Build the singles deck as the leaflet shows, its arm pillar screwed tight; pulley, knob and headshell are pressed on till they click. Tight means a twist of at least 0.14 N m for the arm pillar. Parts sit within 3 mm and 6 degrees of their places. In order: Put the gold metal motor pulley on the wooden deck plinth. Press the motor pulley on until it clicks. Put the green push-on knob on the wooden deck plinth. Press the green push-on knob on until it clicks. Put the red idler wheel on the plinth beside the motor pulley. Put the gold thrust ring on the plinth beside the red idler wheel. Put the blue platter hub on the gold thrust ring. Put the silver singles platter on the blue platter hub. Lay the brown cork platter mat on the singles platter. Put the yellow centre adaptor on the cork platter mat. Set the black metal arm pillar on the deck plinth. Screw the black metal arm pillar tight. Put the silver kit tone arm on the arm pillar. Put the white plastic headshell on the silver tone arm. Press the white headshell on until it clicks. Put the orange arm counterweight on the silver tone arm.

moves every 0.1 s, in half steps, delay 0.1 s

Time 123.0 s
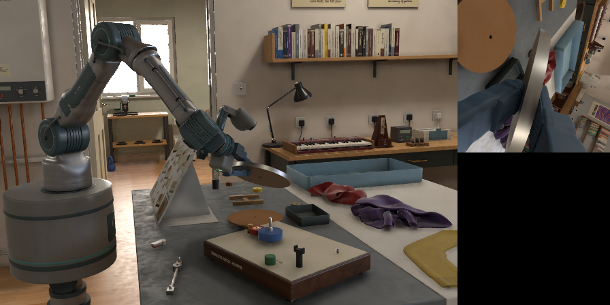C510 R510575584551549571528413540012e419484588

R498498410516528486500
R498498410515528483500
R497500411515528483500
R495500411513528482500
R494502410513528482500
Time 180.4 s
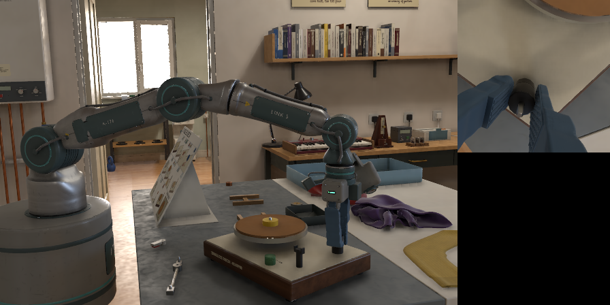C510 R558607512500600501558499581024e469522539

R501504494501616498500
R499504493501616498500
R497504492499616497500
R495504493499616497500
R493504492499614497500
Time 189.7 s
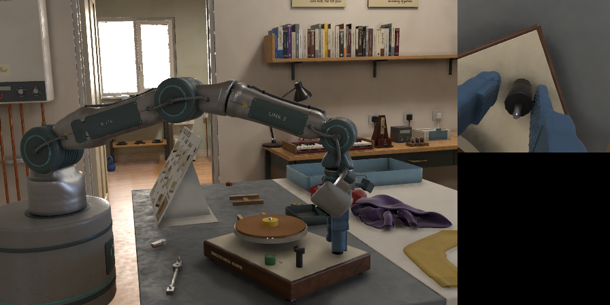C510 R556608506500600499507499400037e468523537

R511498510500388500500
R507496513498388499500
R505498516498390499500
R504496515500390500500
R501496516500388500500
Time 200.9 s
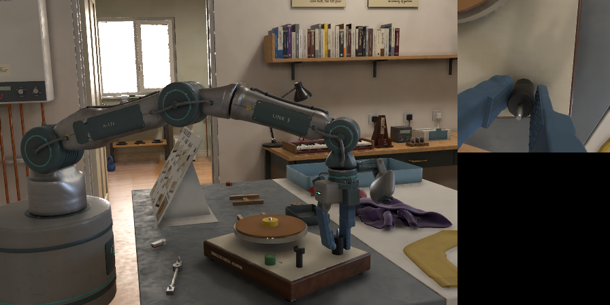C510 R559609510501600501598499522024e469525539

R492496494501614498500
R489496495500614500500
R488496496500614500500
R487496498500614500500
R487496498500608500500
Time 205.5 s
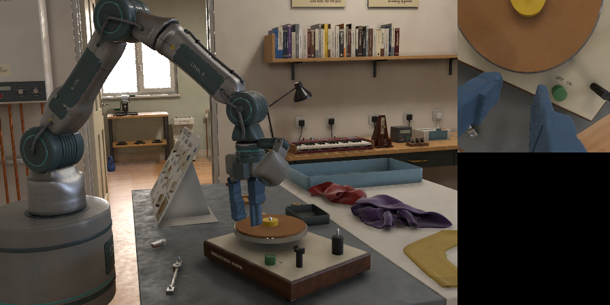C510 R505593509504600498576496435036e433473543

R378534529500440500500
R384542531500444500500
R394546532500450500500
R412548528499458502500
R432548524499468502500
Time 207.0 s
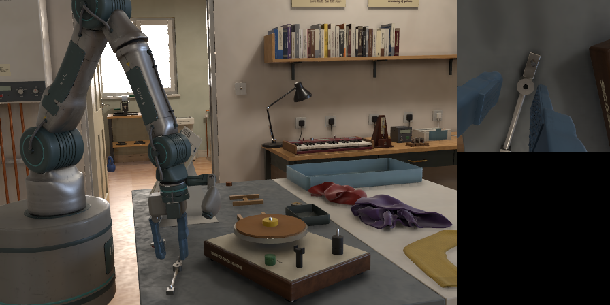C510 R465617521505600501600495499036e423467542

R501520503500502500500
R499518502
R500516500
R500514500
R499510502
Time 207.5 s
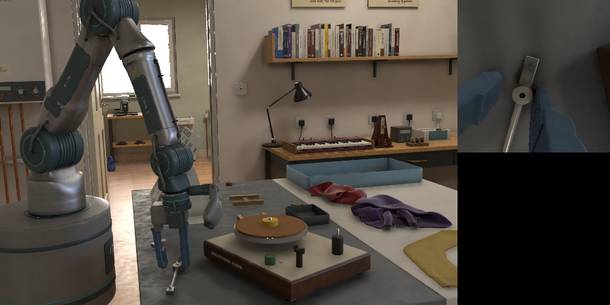C510 R466622521505600501600495497036e428471540

R499506502
hold
hold
R497498501500500500479
hold
hold
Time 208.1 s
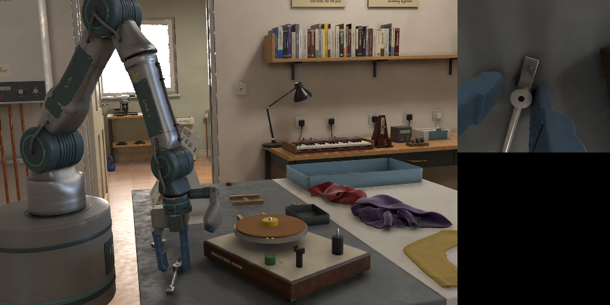C510 R466624521505600501600495497036e429472539

hold
R497496501
R497482501
R497466501
R497446501
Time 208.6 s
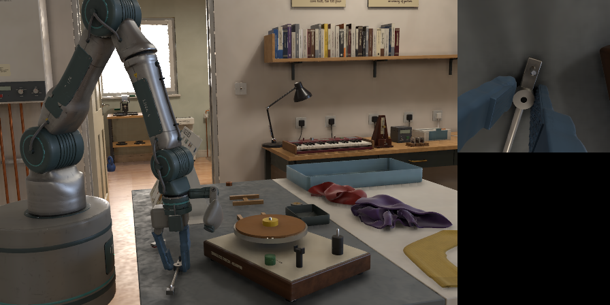C510 R466623521505600501600495497021e428471539

R497438501
R499454502
hold
hold
hold
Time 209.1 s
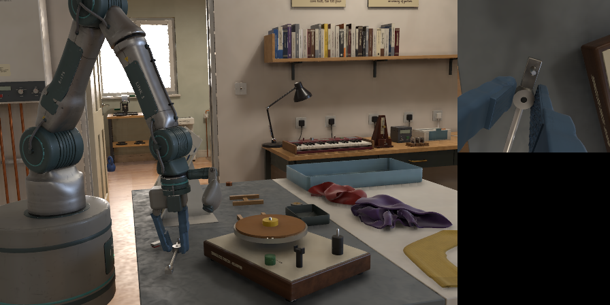C510 R466612521505600501600495497021e421466544

hold
hold
R507474499498506499500
R520452496498510499500
R542436492500518500500
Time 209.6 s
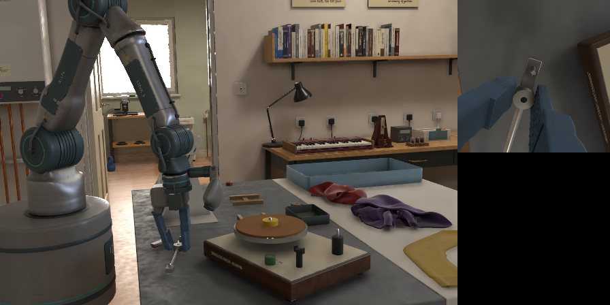C510 R467609520505600500600495494021e420465544

R564434487500524500500
R590438480500530500500
R606444479499532497500
R614452477499534497500
R619458477499534497500
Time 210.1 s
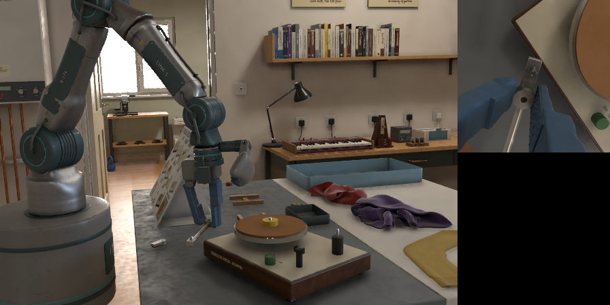C510 R489594516505600499595495470021e421465547

R620466475499534497500
R622474476499534497500
R622480476497534496500
R622484476497534496500
R617490476497532496500
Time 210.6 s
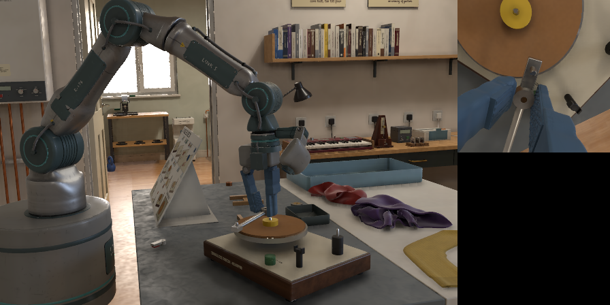C510 R521588509504600497582495442021e438477543

R613496476499530497500
R602504479499528497500
R589510482497524496500
R569514487497518496500
R550518489499514497500
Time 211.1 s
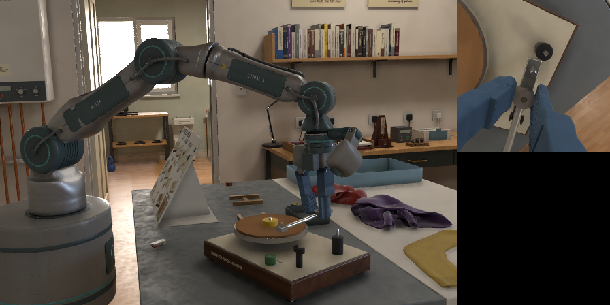C510 R548589503504600495565494424021e457500539

R533524492499510497500
R520528496499506497500
R509518500
hold
hold
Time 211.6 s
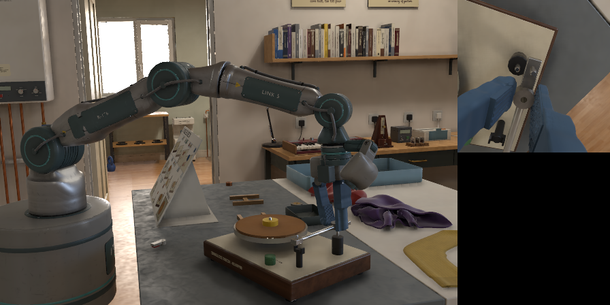C510 R555595501504600494560493420021e464513537

hold
R502500519504502502500
R509502536507502504500
R511504537507502504500
R505502525
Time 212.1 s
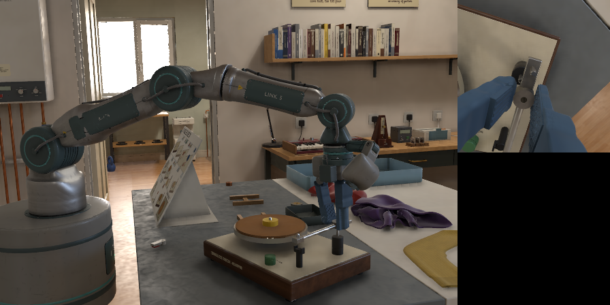C510 R557595505503600497559496419021e465515538

R500500513
R497500505
R496502503
R496504500
R495502502
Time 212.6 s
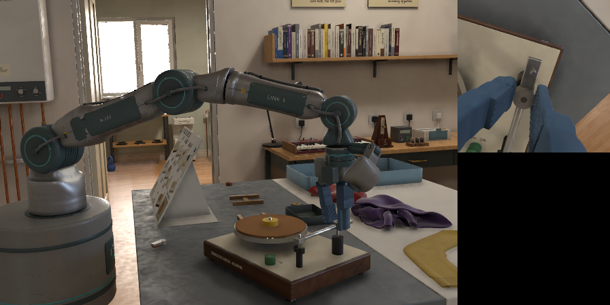C510 R558597507503600498558497419021e466518538

R496502503
R496500503
R496500503
hold
R496500503
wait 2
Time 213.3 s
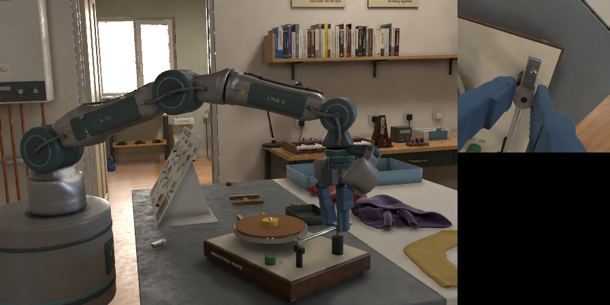C510 R558597507503600498559497419021e466518538

R498508504
R498514504
R498516504
R496508503
R497502501
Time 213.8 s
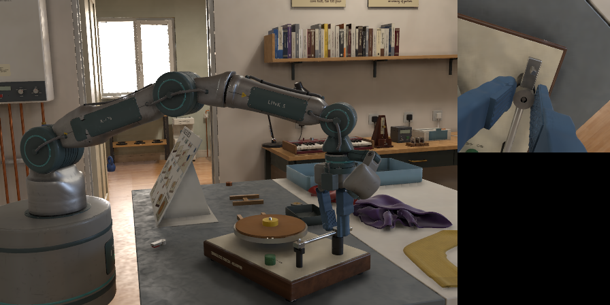C510 R558601507502600498559497419021e467519538

hold
hold
hold
R496496503499500497510
R496496503499500497509
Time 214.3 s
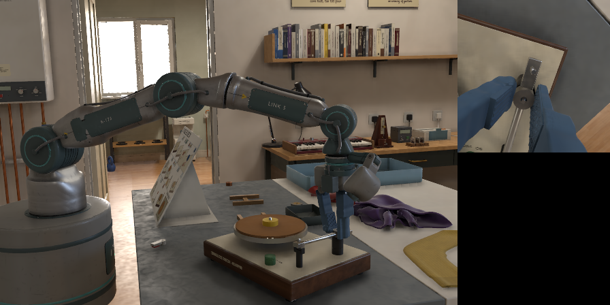C510 R558601507502600498559497419021e467519538

R496496503500500500500
hold
hold
R497494501
R499490497
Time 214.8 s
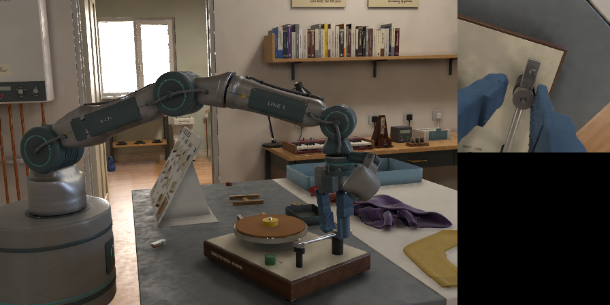C510 R558601508503600498559497419030e467519538

R496478498
R496468500
R496472503
hold
hold
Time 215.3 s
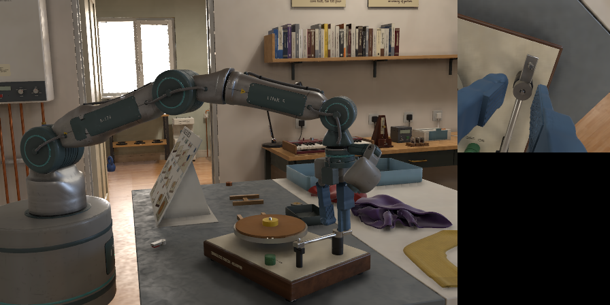C510 R558596507503600498558497419030e466518538

hold
R489476504498490499527
R480456508498482499500
R470450512498474499500
R462464513498468499500
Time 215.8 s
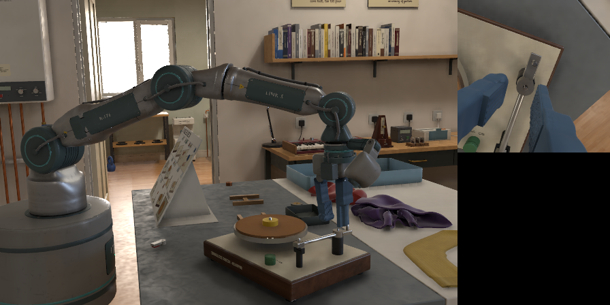C510 R557593508503600498564496423030e465513539

R463478511500470500500
R470484510500478500500
R483492507500488500500
hold
hold
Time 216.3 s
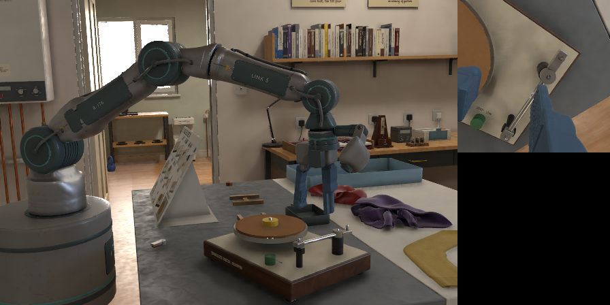C510 R549587510505600498579495438057e459501541

hold
B498502500
B492509500
B483520500
B474531500
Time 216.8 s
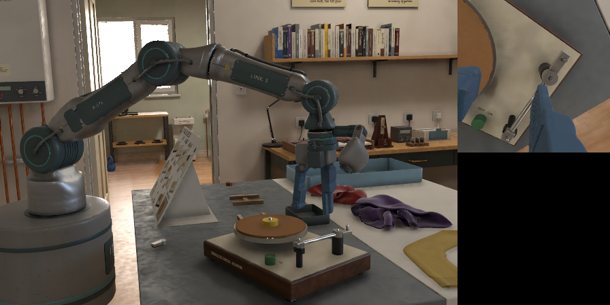C510 R548588511504600498579496439057e457501542

B467539500
B462545500
B459548500
B458549500
B460547500
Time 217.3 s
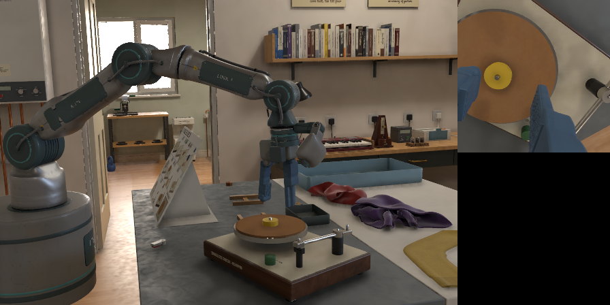C510 R528587528504600498579495438057e437500559

R498498499 B464542500
B470535500
B478526501
B488515501
hold
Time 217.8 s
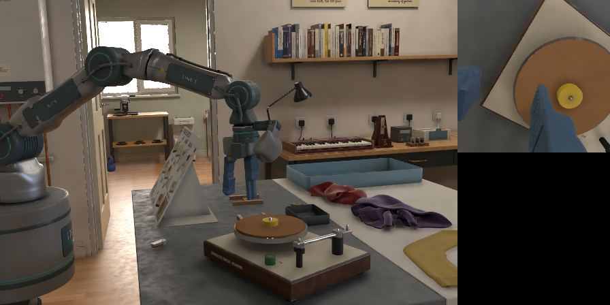C510 R507587545504600498579495439057e417501576

hold
hold
hold
hold
hold
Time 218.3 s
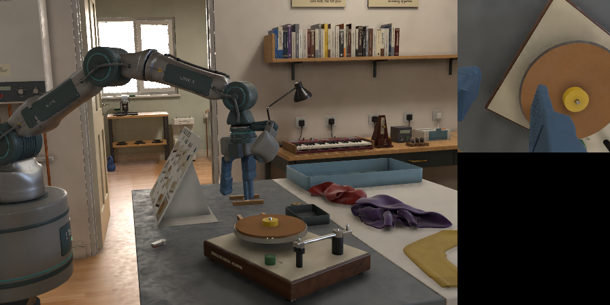C510 R506588546504600498579495439057e415501577

hold
R481494506500488500500
R462490513498474499500
R443488521499458497500
R429492525499448497500
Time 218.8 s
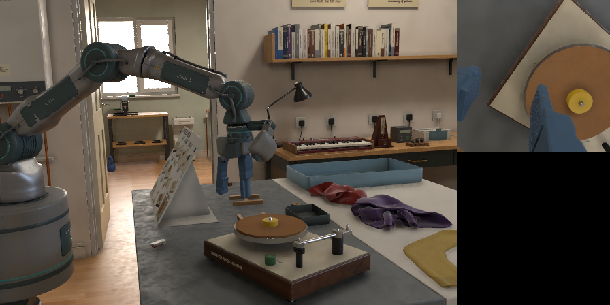C510 R503587547505600498584495446057e413496578

R414498529499438497500
R405504533499432497500
R400512535499430497500
R398520534499430497500
R397530536499430497500
